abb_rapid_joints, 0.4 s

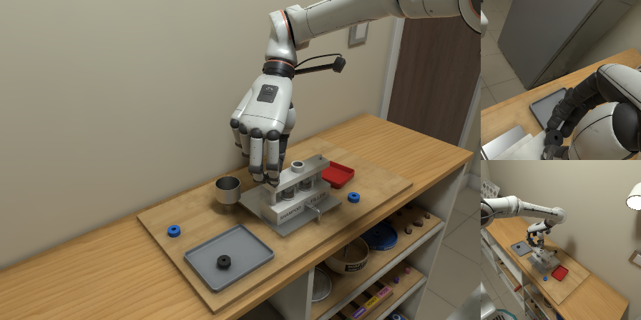R joints 3 24 87 -4 110 -163, 556 81 151, 0 1 -100, -47 88 1, 21, tips 22 43 177, 34 85 178, 9 86 177, -14 61 79, -31 60 72. Torso joints 504. Base. Camera 63 507 577, 70 -49 -52, -59 -81 -4
MoveAbsJ [2.9,24.0,86.9,-3.9,109.9,-162.7], vmax, fine, tool0;
g_MoveTo 20.9;
Set_thumb [21.9,42.9,176.9];
Set_index [34.1,84.6,178.1];
Set_middle [8.9,85.7,177.4];
Set_ring [-14.1,61.4,79.4];
Set_little [-31.3,59.5,72.3];
Set_torso [503.6];
Set_base [0.0,0.0,0.0];

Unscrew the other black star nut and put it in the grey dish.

MoveAbsJ [6.2,11.1,104.3,17.9,79.8,-125.9], vmax, fine, tool0;
g_MoveTo 35.9;
Set_thumb [21.8,36.3,176.9];
Set_index [34.0,94.7,178.1];
Set_middle [8.9,93.6,177.3];
Set_ring [-14.1,58.8,83.5];
Set_little [-29.9,55.9,77.3];
